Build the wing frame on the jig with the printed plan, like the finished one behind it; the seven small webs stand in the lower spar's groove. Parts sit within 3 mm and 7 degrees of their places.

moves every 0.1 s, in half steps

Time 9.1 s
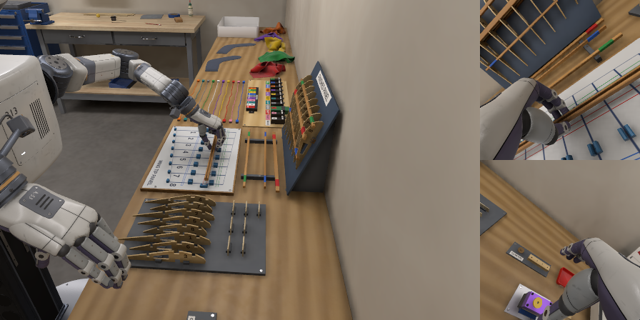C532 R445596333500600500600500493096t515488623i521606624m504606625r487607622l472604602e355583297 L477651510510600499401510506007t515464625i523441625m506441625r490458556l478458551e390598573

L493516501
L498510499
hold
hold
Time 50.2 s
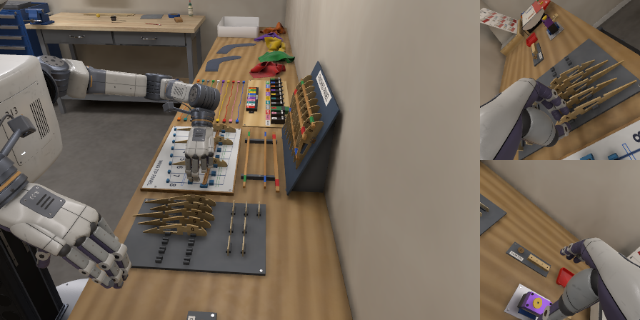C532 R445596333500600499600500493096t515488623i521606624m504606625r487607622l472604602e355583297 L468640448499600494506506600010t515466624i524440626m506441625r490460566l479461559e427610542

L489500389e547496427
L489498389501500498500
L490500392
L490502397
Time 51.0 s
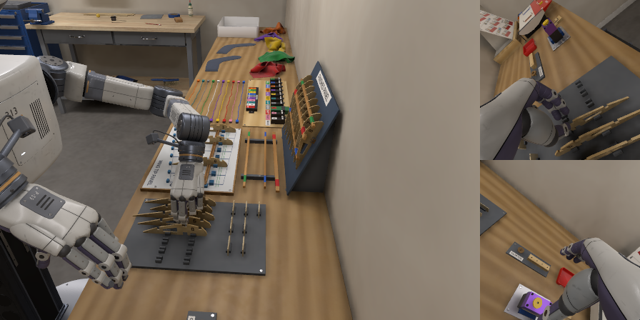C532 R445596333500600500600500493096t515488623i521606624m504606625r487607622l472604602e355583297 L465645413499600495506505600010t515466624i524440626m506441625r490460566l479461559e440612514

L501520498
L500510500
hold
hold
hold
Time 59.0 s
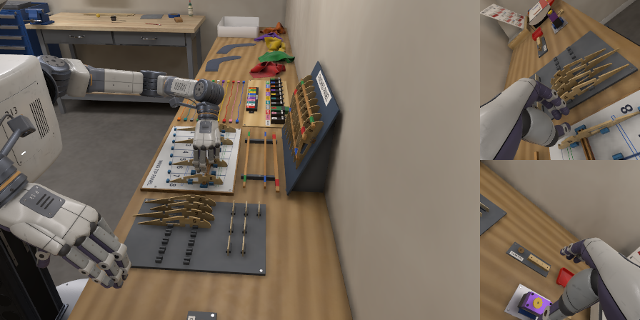C532 R445596333500600499600500493096t515488623i521606624m504606625r487607622l472604602e355582297 L472641463499600491501509600010t515466624i524441626m506440625r490460566l479461558e422609548

L486496410503504499500l500500501
L485500403503504499500
L483500398503504499500
L484500400
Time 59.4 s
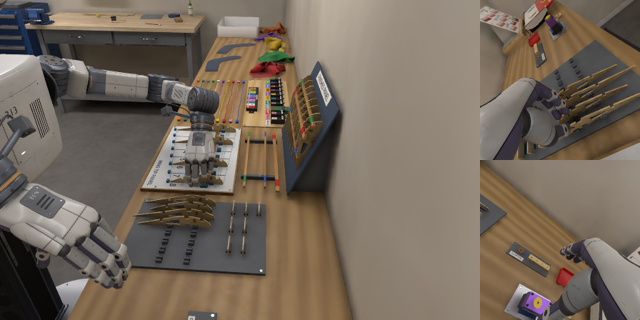C532 R445596333500600499600500493096t515488623i521606624m504606625r487607622l472604602e355582297 L469640444499600493504507600010t515466624i524441626m506440625r490460566l479461559e431609536

L484502405501502498500
L485504416501502498500e531496437
L489516433503502499500
L494530455500502500500
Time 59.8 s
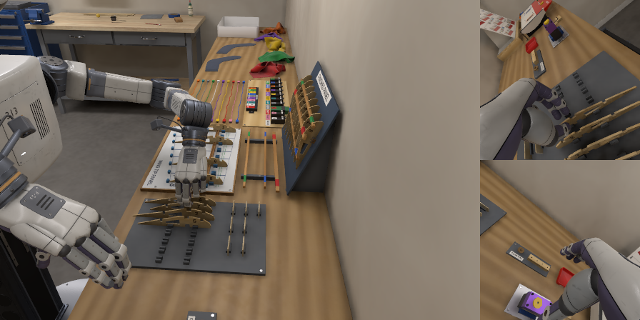C532 R445596333500600499600500493096t515488623i521606624m504606625r487607622l472604602e355583297 L466642423500600495506505600010t515466624i524441626m506440625r490460566l479461559e438609523

L496536476
L497530492
L500518500
hold
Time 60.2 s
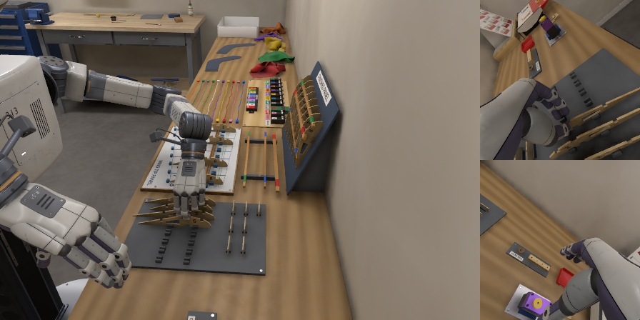C532 R445596333500600499600500493096t515488623i521606624m504606625r487607622l472604602e355583297 L465648420499600495507505600010t515466624i524441626m506440625r490460566l479461559e437613520

hold
hold
L500504500
L500510500
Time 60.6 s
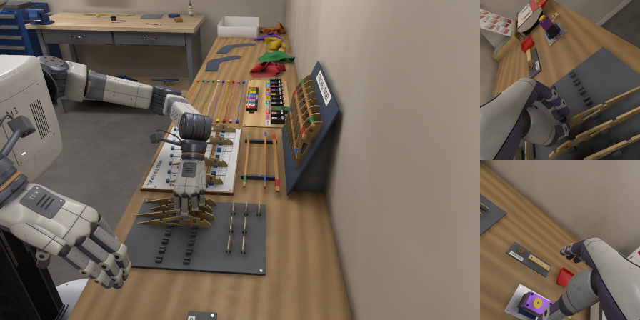C532 R445596333500600500600500493096t515488623i521606624m504606625r487607622l472604602e355583297 L466649420500600495507505600010t515466624i524441626m506440625r490460566l479461559e437613520

L500520500
L500526500
L500524500
L500516500503500499500
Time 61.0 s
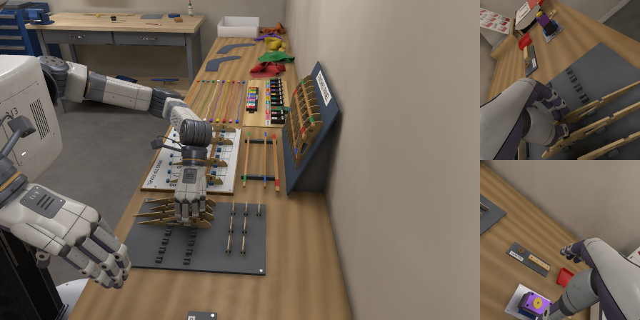C532 R445596333500600500600500493096t515488623i521606624m504606625r487607622l472604602e355583297 L465653420499600495507505600010t515466624i524441626m506440625r490460566l479461559e436615520

hold
L500502500500500500500
hold
hold
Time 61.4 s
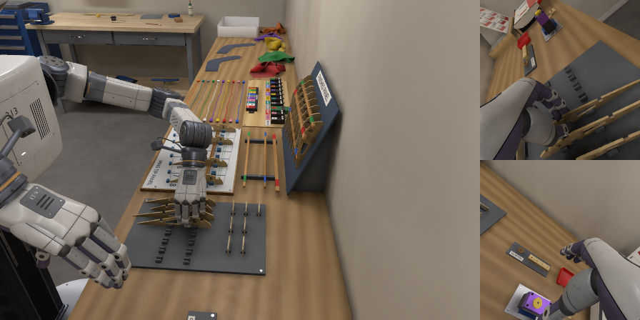C532 R445596333500600500600500493096t515488623i521606624m504606625r487607622l472604602e355583297 L466654420500600495507505600010t515466624i524441626m506440625r490460566l479461559e436616520

Lt500495500i500506500m500505500
hold
Lt500495500i499507499m500505500
Lt500495500i499505499m500505500
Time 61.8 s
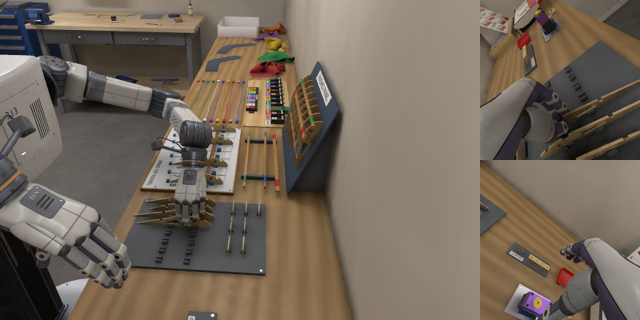C532 R445596333500600500600500493096t515488623i521606624m504606625r487607622l472604602e355583297 L465654420500600495507505600001t515462625i524446626m506446625r490460566l479461559e436616520

Lt501497499i499502499m500501499
Lt501492497i499504498m500502498r500499498l500499499
Lt502487494i498507497m499504497r500500497l501500497
Lt502486494m499506497r500500497l501500497
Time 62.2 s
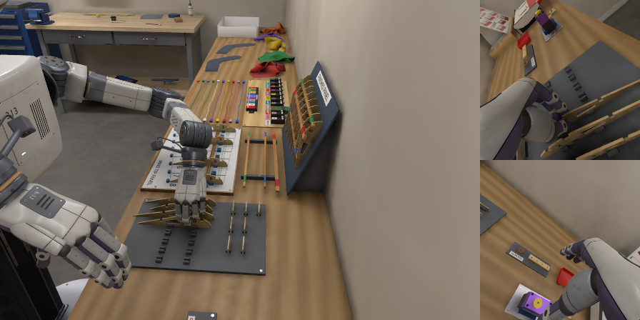C532 R445596333500600500600500493096t515488623i521606624m504606625r487607622l472604602e355583297 L466654420500600495507505600000t515460624i524447625m506446625r490460564l479461557e436616520

Lt502487495i498508497r500500497l501500497
Lr500500497
Lr500500497l500500498
L500498500r500500497l500500498
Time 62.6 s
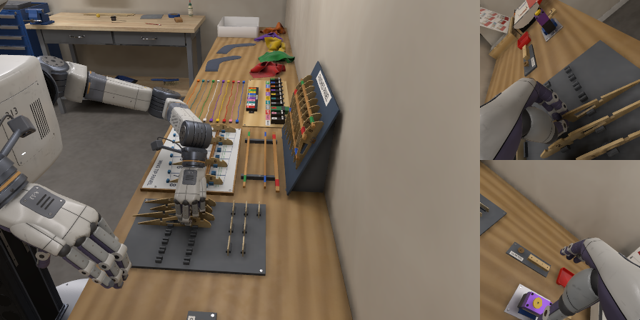C532 R445596333500600500600500493096t515488623i521606624m504606625r487607622l472604602e355583297 L466654420500600495507505600000t515460624i524447625m506446624r490460561l479461555e436616520

L500494500
L500488500t501488496r500499497l500499498
L500478500
L500458500
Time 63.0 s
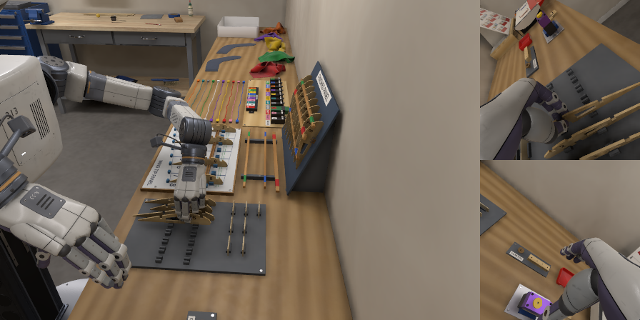C532 R445596333500600500600500493096t515488623i521606624m504606625r487607622l472604602e355583297 L465650420500600495507505600000t514460624i523447625m506447624r490459557l479460552e437615520

L500442504m500505498r499499499l500499499
L501444518
L504458535
L509478561t502487495r500499499l500499499e487482549
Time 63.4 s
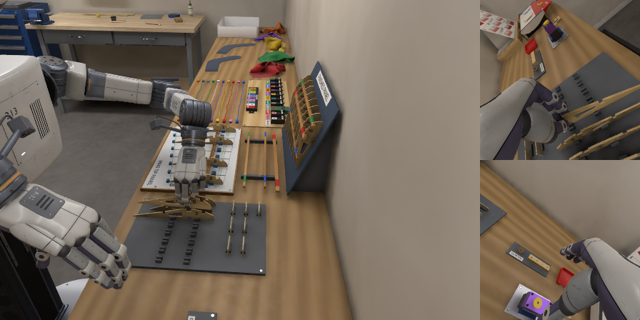C532 R445596333500600500600500493096t515488623i521606624m504606625r487607622l472604602e355583297 L466640425500600495507505600000t514460624i523447625m506446625r490458557l478459551e438610523

L512492585
L513500602
L513502611
L513500611
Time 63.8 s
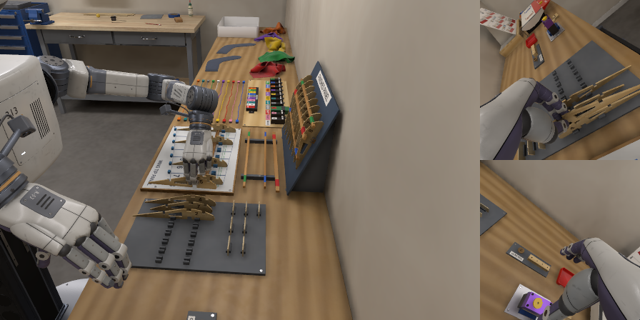C532 R445596333500600500600500493096t515488623i521606624m504606625r487607622l472604602e355583297 L469640447500600495507505600000t514460624i523447625m506446625r490458556l478458551e430608538

L514502614
L514502614
L514500614e453484560
L515500612e454484554
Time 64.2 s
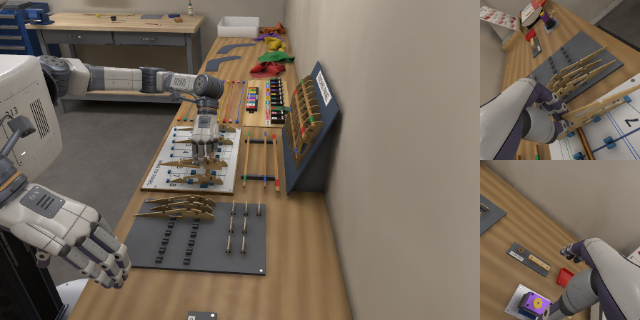C532 R445596333500600500600500493096t515488623i521606624m504606625r487607622l472604602e355583297 L471640472500600495507505600000t514460624i523447625m506446625r490458556l478458551e420607552

L515502612e457484546
L513502611499500502500e457486542
L514500610
L511502595
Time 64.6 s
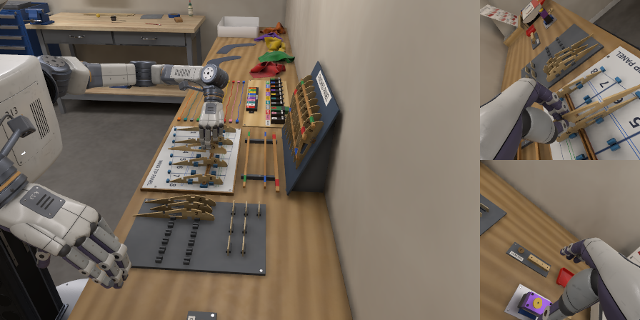C532 R445596333500600500600500493096t515488623i521606624m504606625r487607622l472604602e355583297 L474640495499600494507506600000t514460624i523447625m506446625r490458556l478458551e411604561

L509508577
L506526549i499506498m499506497r500499500
L504540526
L502540510
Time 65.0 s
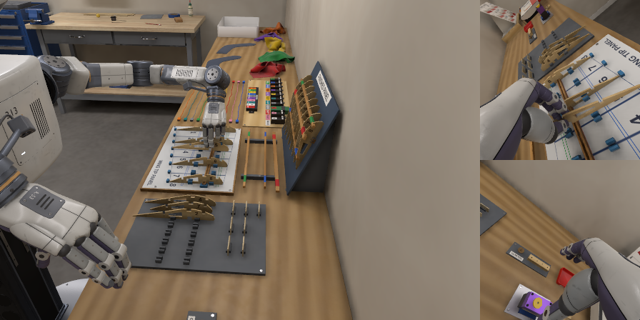C532 R445596333500600500600500493096t515488623i521606624m504606625r487607622l472604602e355583297 L475646505499600494507506600000t514460624i524447625m506446625r490457556l478458551e407604563

L501530503
L500516500
hold
L501500498
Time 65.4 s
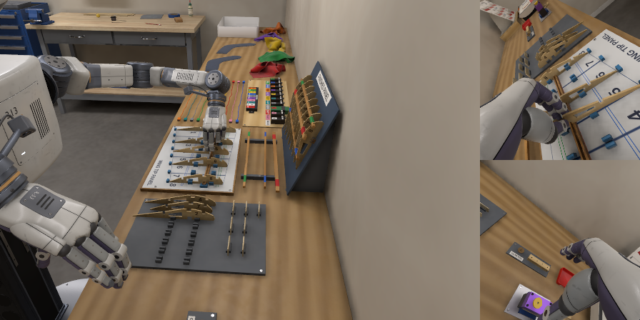C532 R445596333500600500600500493096t515488623i521606624m504606625r487607622l472604602e355583297 L475649505499600494507506600000t514460624i524447625m506446625r490457556l478458551e407606563

hold
hold
L500502500497494501500
L502506501495490502500
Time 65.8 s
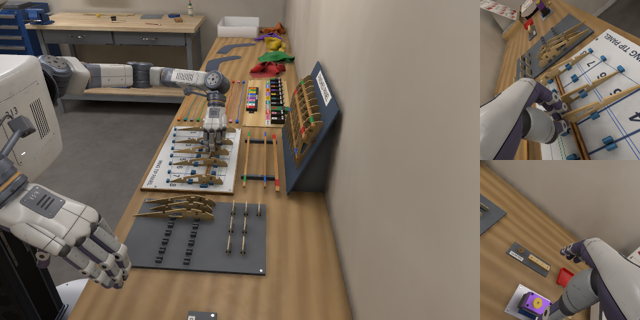C532 R445596333500600500600500493096t515488623i521606624m504606625r487607622l472604602e355583297 L475649504499600494505506600000t514460624i524447625m506446625r490457556l478458551e407606563

L502508501496492500500
L500508500
L500508500
L500508500
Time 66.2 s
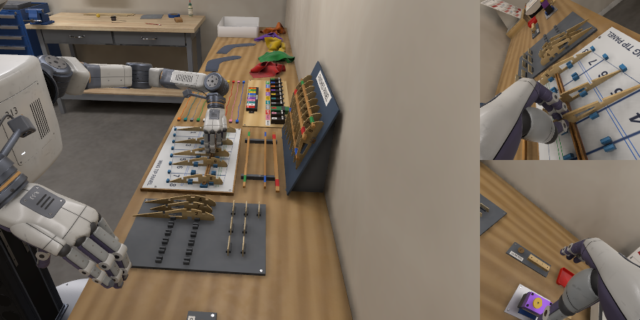C532 R445596333500600500600500493096t515488623i521606624m504606625r487607622l472604602e355583297 L476651505499600492501508600000t514460624i524447625m506446625r490457556l478458551e405606564

L500510500
L500510500
L500510500
L500508500t501488496m500506497
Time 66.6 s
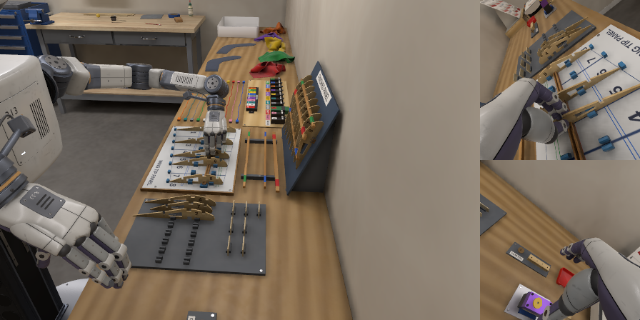C532 R445596333500600500600500493096t515488623i521606624m504606625r487607622l472604602e355583297 L475653505499600492502508600000t514460624i524447625m506446625r490457556l478458551e405607564

hold
L500502500
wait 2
Lt500494498i499503499m500503499
Lt501500500i500500501m500501500
Lt500502500i500498500m500498500
Lt500504500i500496500m500496500
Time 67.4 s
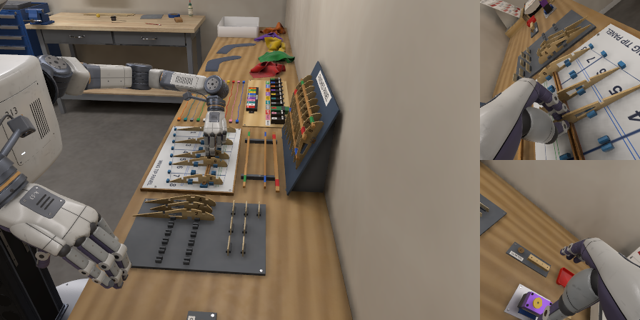C532 R445596333500600500600500493096t515488623i521606624m504606625r487607622l472604602e355583297 L475653505499600492502508600000t514461624i524446627m506446625r490457556l478458551e405607564

Li500496499
Li500496500
Li500497500m500499500r500501502l500501501
Lt501501500m500499500r500502506l501502505
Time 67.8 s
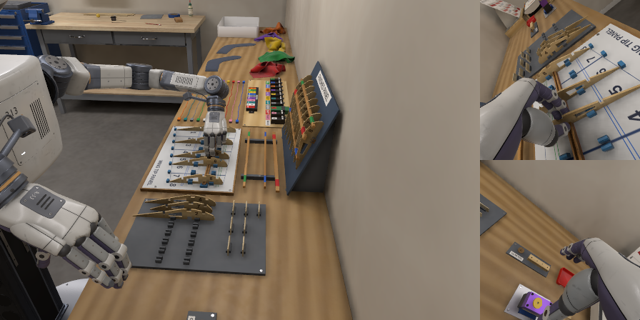C532 R445596333500600500600500493096t515488623i521606624m504606625r487607622l472604602e355583297 L475653505499600492502508600008t514465624i524442626m506442625r490457556l478458551e405607564

L500494500r500501504l500502504
L500486500m500499500r500503504l501501506
L501468498r500502504
L500450496l501501504e505476504
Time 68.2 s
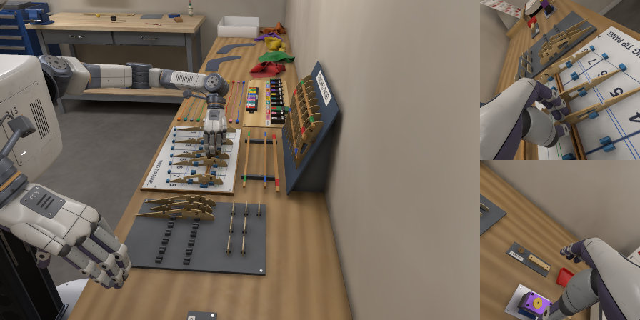C532 R445596333500600500600500493096t515488623i521606624m504606625r487607622l472604602e355583297 L476650505499600492501508600010t515465624i524441626m506441625r490461563l479460558e405606564

L497446483l500500502e508478502
L494456464r500499501l500500501
L492472439500502500500r500499501
L490488416r500499501
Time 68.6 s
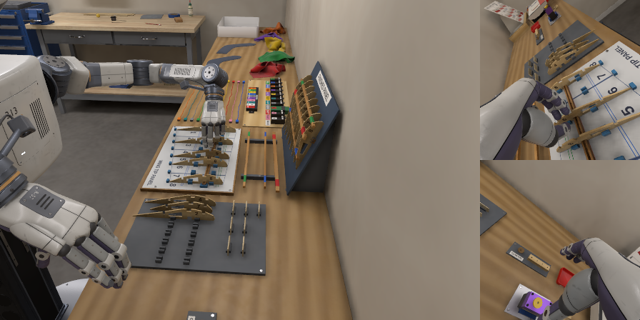C532 R445596333500600499600500493096t515488623i521606624m504606625r487607622l472604602e355583297 L475641497499600492502508600010t515465624i524441626m506441625r490460565l479461559e408604563

L488498400502502501500
L485500392r500500501
L486500390501502498500e542510460
L485500392501502498500e544506456
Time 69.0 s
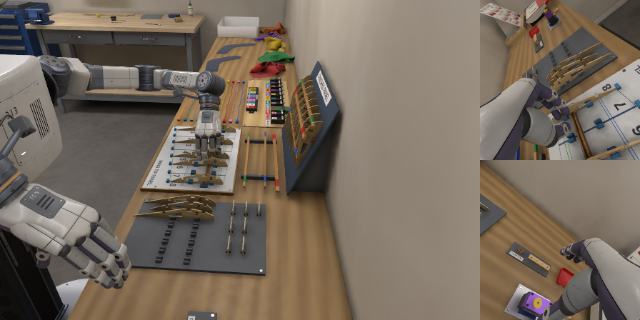C532 R445596333500600499600500493096t515488623i521606624m504606625r487607622l472604602e355583297 L472640475499600493503507600010t515465624i524441626m506441625r490460566l479461560e416606555

L485500392502502501500e547506449
L485500392500502500500
L486500390501502498500
L485498392501502498500
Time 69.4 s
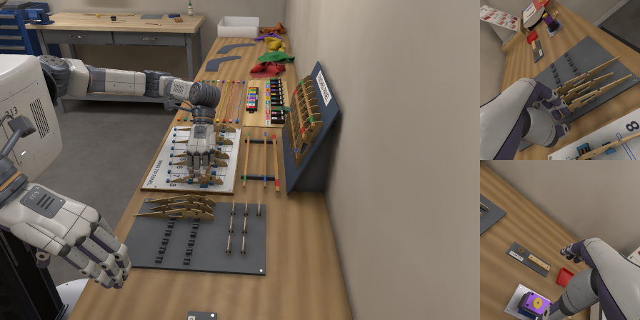C532 R445596333500600499600500493096t515488623i521606624m504606625r487607622l472604602e355582297 L469640452499600494505506600010t515465624i524441626m506441625r490460566l479461560e427608543

L486500395
L487504404500502500500
L489512423501502498500e528504443
L493530448e515508463
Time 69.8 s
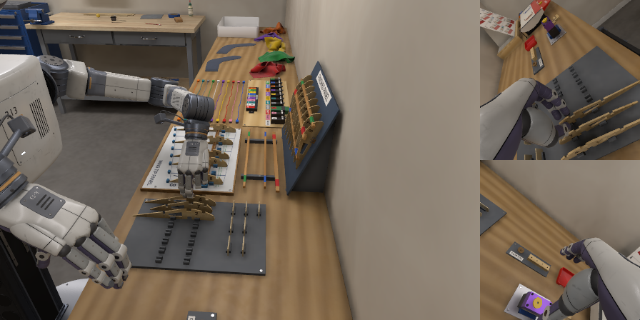C532 R445596333500600499600500493096t515488623i521606624m504606625r487607622l472604602e355582297 L466641433499600495506505600010t515465624i524441626m506441625r490460566l479461560e435610529

L495536472e505512480
L499532488
L501520498
L500510500
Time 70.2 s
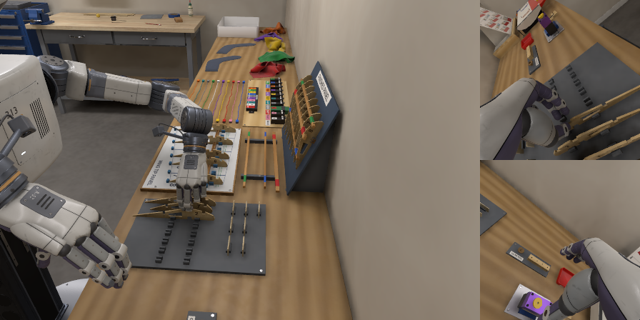C532 R445596333500600499600500493096t515488623i521606624m504606625r487607622l472604602e355582297 L466648428500600495506505600010t515465624i524441626m506441625r490460566l479461560e435612526

hold
hold
hold
L500504500
L500510500
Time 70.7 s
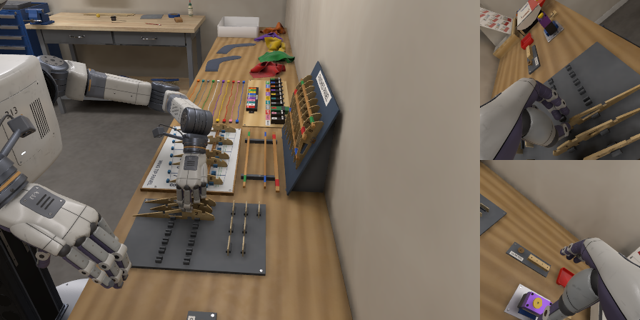C532 R445596333500600500600500493096t515488623i521606624m504606625r487607622l472604602e355582297 L466648428500600495507505600010t515465624i524441626m506441625r490460566l479461560e435612526

L500520500499500502500
L500526500
L500522500
L502514501
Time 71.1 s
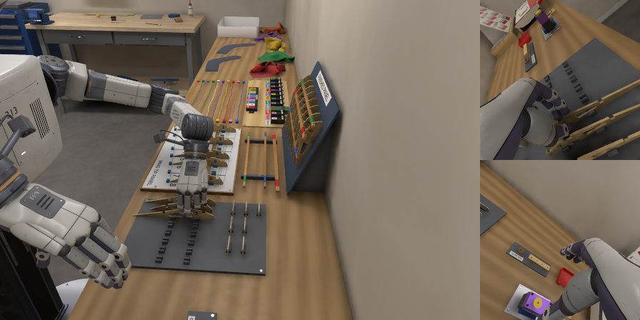C532 R445596333500600500600500493096t515488623i521606624m504606625r487607622l472604602e355582297 L466653428499600495507505600010t515465624i524441626m506441625r490460566l479461560e434615526

hold
L500502500
hold
hold
Lt500496500i500506499m500505500
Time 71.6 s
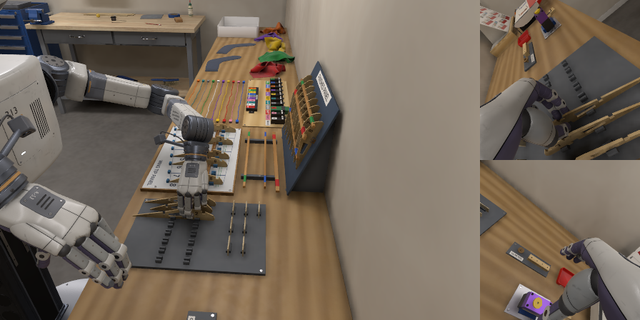C532 R445596333500600500600500493096t515488623i521606624m504606625r487607622l472604602e355582297 L466654428499600495507505600009t515465624i524441626m506441625r490460566l479461560e434615526

hold
Lt500496500i500506500m500505500
Lt500496500i500504500m500505500
Lt500499500i499500500m500501500
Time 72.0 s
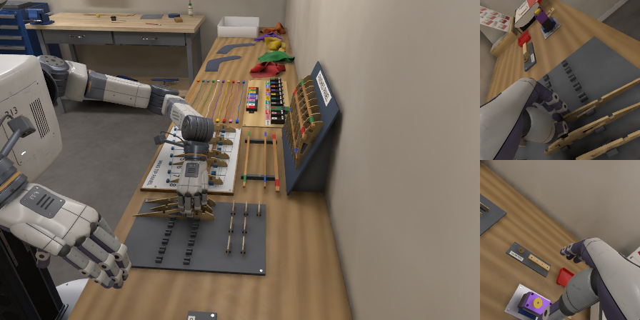C532 R445596333500600500600500493096t515488623i521606624m504606625r487607622l472604602e355582297 L466654428499600495506505600000t515462625i525447626m506447626r490460566l479461560e434615526

Lt501493497i498502498m500502498r500500498l500500499
Lt501488495i498505497m500504496r500500497l500500497
Lt501487495i499506497m499506497l501500497
Lr500500497
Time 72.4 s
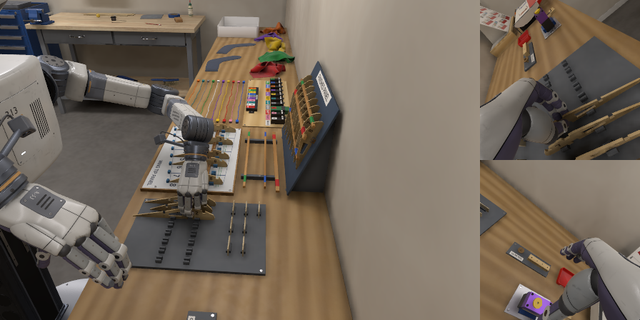C532 R445596333500600500600500493096t515488623i521606624m504606625r487607622l472604602e355582297 L466654428499600495506505600000t515460623i524447625m506446625r490460563l479461557e434615526

Lt501489496r500500497l501499498
Lr500500497l500500498
L500498500r500500497l500500498
L500492500r500500497l500500498
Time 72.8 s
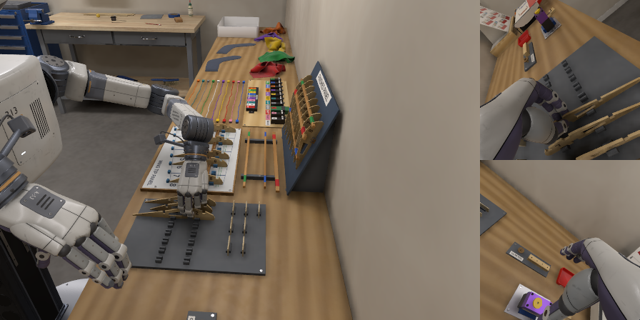C532 R445596333500600500600500493096t515488623i521606624m504606625r487607622l472604602e355582297 L466654428499600495506505600000t515460623i524447625m506447625r491460560l479460554e434615526

L500484500
L500470500r500499498l500499498
L500452500
L501442507
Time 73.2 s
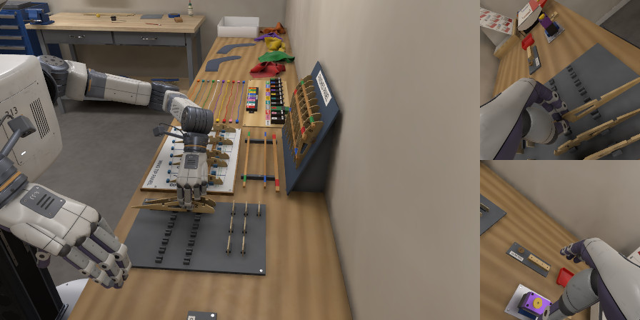C532 R445596333500600500600500493096t515488623i521606624m504606625r487607622l472604602e355582297 L466646428500600495506505600000t515460623i524447625m506447625r491459557l479459552e435612526

L502448521r499499499l500499499
L505464542
L507484567
L508496587r500498499e469492563
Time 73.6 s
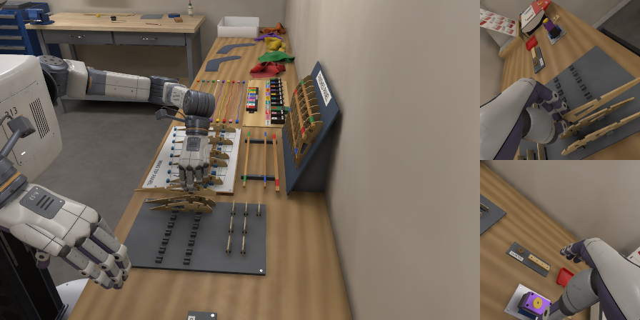C532 R445596333500600500600500493096t515488623i521606624m504606625r487607622l472604602e355582297 L467639438500600495506505600000t515460623i524447625m506447625r490459557l478458551e433609532

L511502602e461490570
L512500609
L512500609
L512500609
